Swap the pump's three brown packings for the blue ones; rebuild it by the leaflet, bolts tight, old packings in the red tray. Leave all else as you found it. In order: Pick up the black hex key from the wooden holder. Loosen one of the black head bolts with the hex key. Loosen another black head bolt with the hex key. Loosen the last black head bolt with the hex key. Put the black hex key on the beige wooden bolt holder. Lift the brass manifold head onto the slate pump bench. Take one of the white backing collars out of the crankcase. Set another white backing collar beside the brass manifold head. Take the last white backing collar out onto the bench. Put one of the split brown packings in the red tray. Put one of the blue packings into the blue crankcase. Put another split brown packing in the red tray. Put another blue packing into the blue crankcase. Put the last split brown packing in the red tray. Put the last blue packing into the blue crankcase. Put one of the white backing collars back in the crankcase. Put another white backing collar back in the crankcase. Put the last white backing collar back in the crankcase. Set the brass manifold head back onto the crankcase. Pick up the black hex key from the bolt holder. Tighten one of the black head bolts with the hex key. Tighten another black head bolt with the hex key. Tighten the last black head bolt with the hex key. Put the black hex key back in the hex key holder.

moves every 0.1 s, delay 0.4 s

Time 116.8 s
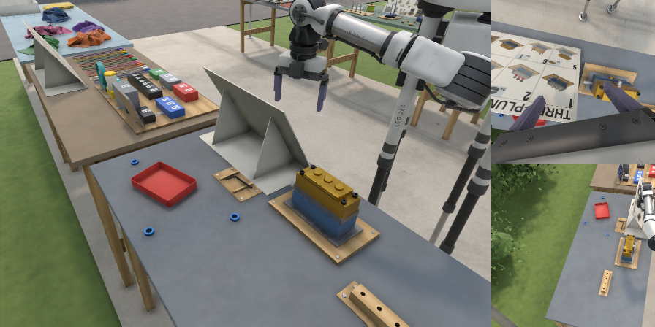C536 R534598450500600500586500450110e606560400

hold
R500497500
R500492500
R500485500
R500479500
R500479500
R500484501
R500491500
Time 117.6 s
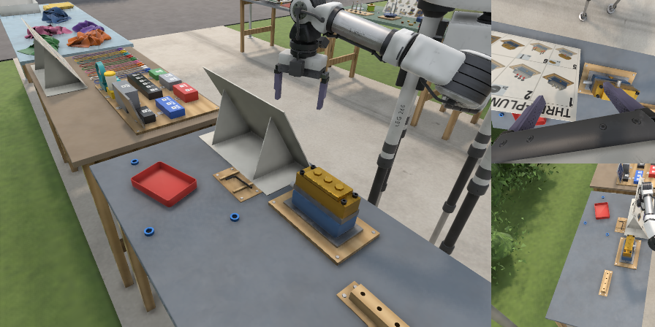C536 R534596450500600500587500450110e606559400

R500496500
hold
hold
hold
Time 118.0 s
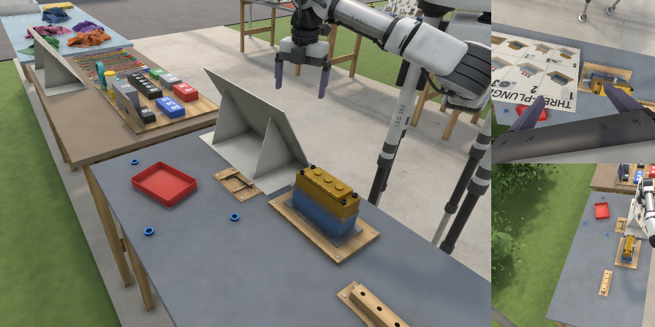C536 R534588450500600500586500450110e606556402

B501501499
B504504495
B511510487
R500500499 B520518478
B529525469
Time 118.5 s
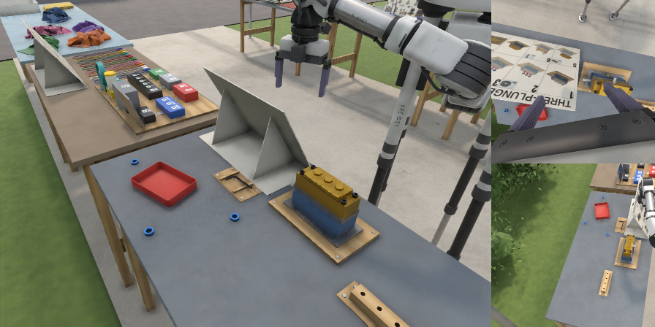C536 R534588450500600500586500450110e606556402

B536530461
B541535455
B545538451
B547540448
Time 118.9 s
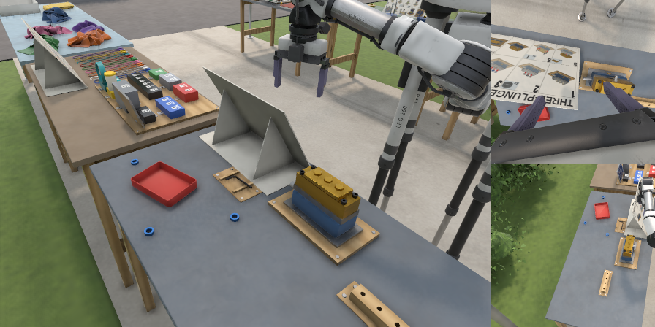C536 R533588450500600500584500446110e603556400

B548540447
B548540447
B546538450
B542535454
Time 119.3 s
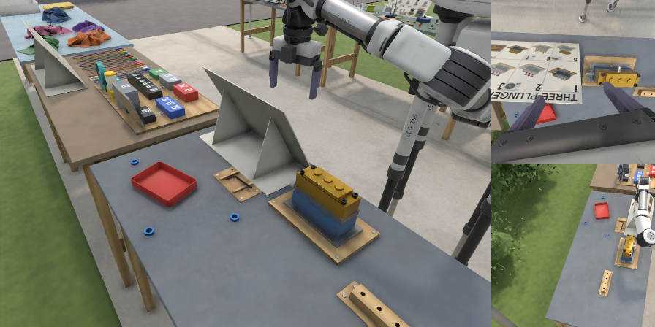C536 R529587448500600500577500436110e593556390

B536531460
B529526467
B522520475
B514513484
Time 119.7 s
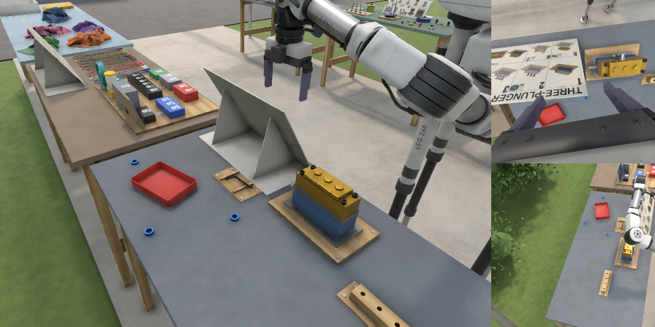C536 R523588447500600500567500425110e578556380

B506505493
hold
hold
hold
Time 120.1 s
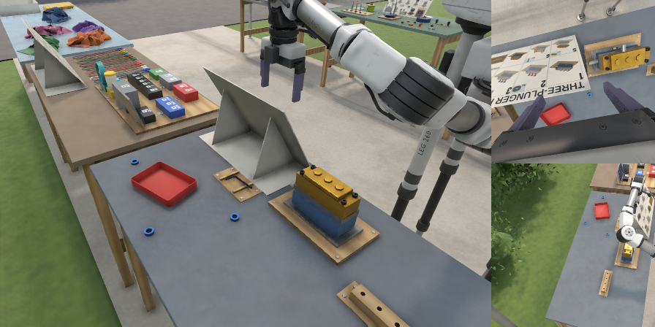C536 R520588446500600500560500420110e568556375

hold
R500499491500496500460
R499497481499491499460
R497496466499485499460
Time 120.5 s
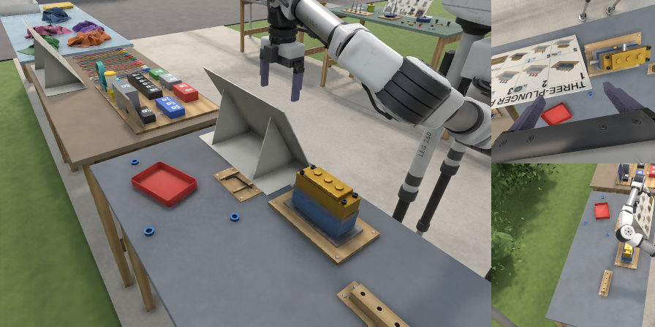C536 R520588447500600500559500419110e567556374

R494497456498479498500
R487503449498475498500
R479509449498473497460
R472519458498473497472
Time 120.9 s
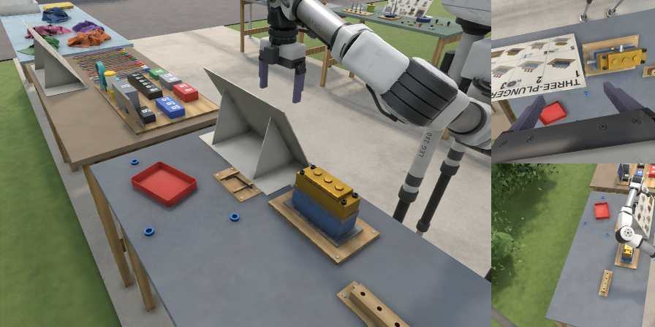C536 R520587442500600499566499424110e568555372

R467527471498474497500
R464537488498474498500
R464544501499472498500
R467549515499471497500
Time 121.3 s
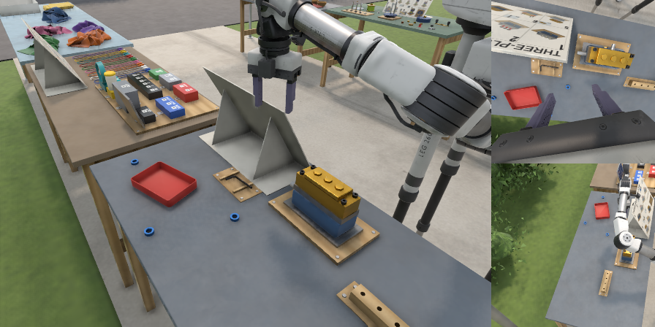C536 R514589422504600498587495452068e574555364

R471551525500470497500
R477550535500470498500
R483549539500470498500
R488548543500471498500
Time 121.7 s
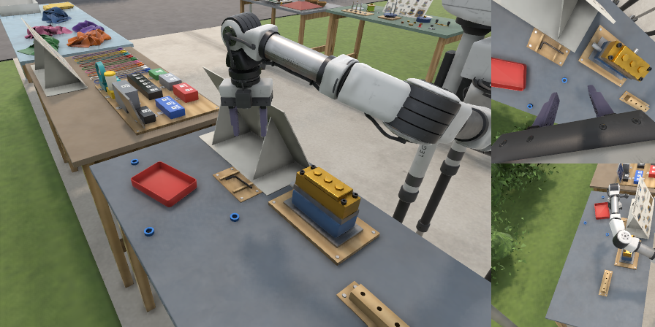C536 R500604418509600499599491488055e569561367

R491546544501472497500
R495539540502475498500
R498531533502480499500
R501523521501488500500
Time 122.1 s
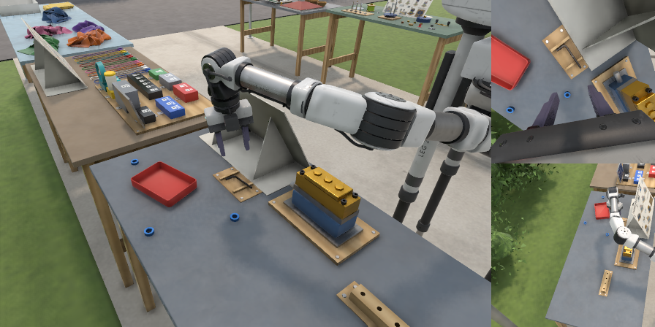C536 R491624431513599503595486529055e559571377

R502518511500495500500
R501510503
hold
hold
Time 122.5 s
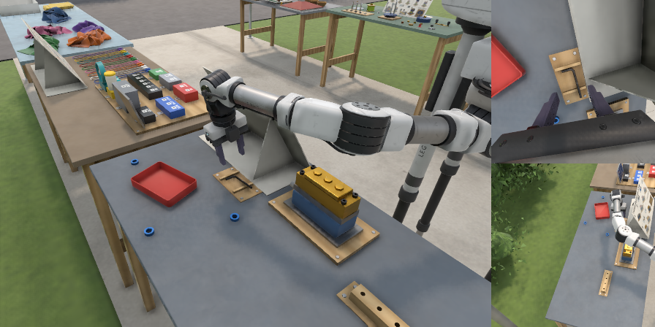C536 R489639446514598510580483558055e554579386

hold
hold
hold
hold
R503506499500499500460
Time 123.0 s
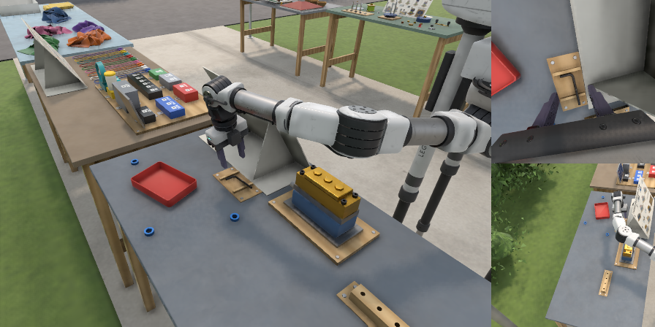C536 R490643447514599510579483559055e553581387

R506513497500499500460
R508520494500500500460
R509523494
R510523494500500500468
R509521495
R506518498
R504516499
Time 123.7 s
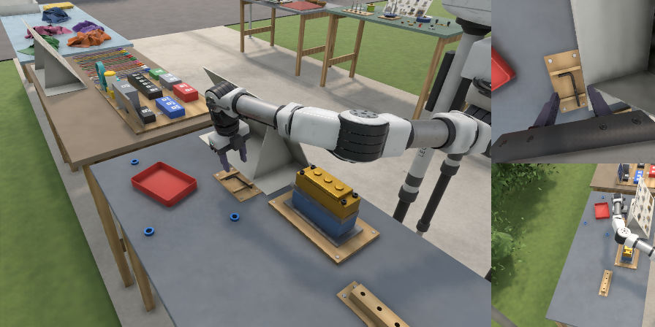C536 R492647446514599510578483560045e554583384

R502514500
R502512501
R501507501
hold
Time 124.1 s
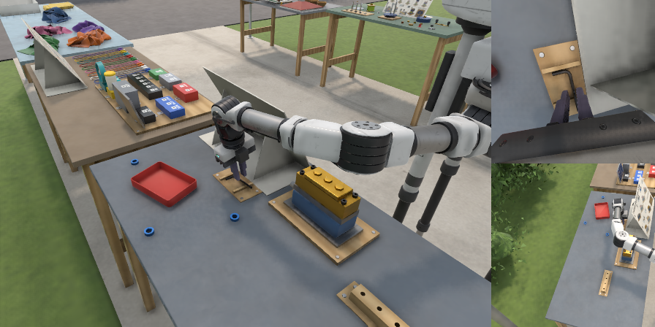C536 R495656444514599510578483560013e555587380

R500500500
R500500500501500500487
hold
R500500500
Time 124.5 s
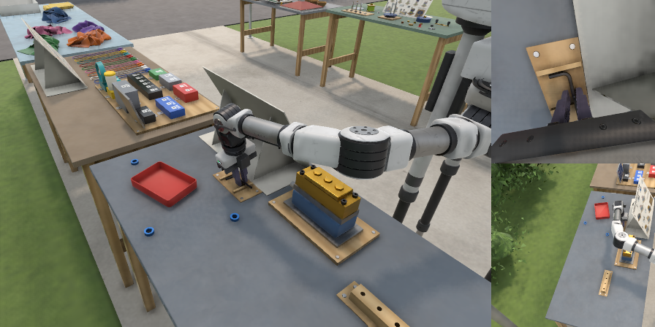C536 R496660444514599510578483560013e555589380

hold
hold
hold
hold
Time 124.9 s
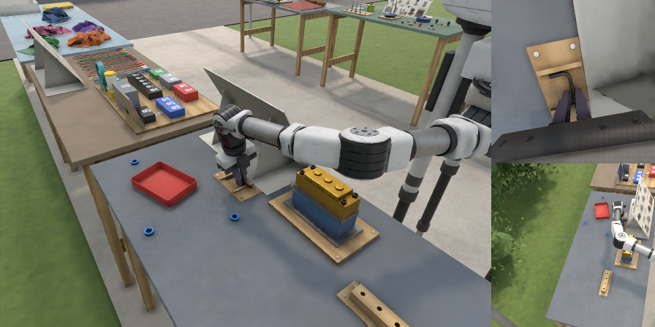C536 R496660444514598511578482560007e555589379

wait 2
R500492500
R497486500
R488487499503500502500
R479495499506500504500
R475502498507500505500
R478505499506500505500
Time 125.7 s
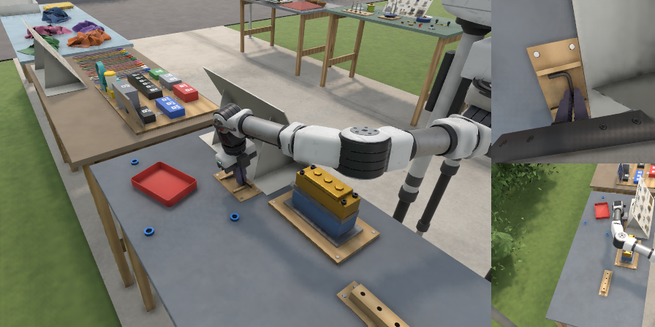C536 R496659444514598511578482560006e555589379

R486507500504500504500
R494509500502500502510
R499506500500500500508
R500502500
